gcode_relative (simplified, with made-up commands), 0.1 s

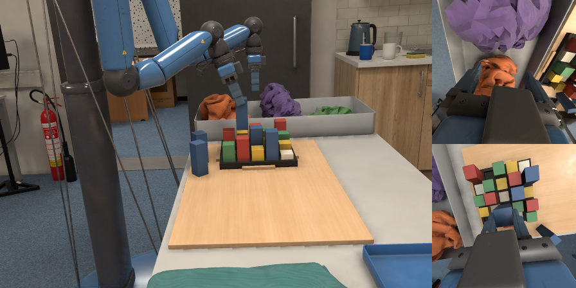R 390 -41 201, 34 -1 -94, 0 -100 0, 37. L 454 282 185, 0 0 -100, 0 -100 0, 94. Base. Camera 382 -1309 480, -6 95 -32, 100 4 -6

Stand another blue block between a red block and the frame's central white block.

T1 G91 G1 X0.0 Y0.2 Z-16.4 A0.0 B0.0 C0.0 S27.0
